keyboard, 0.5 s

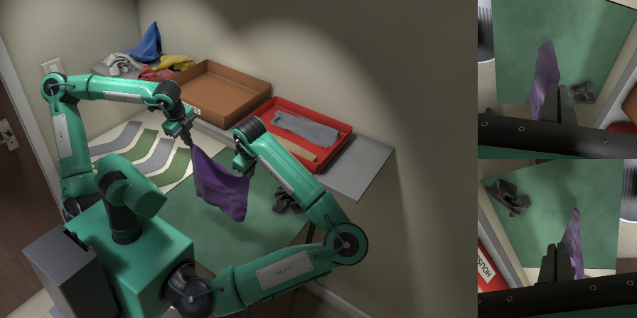R 60 783 832, 6 96 26, -60 24 -76, 2. L -154 786 992, 23 96 13, 56 -24 79, 2. Base. Camera 1960, 2 66 75, 100 -3 0

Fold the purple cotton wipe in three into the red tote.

R> r25 s1 x2 L> r25 x2
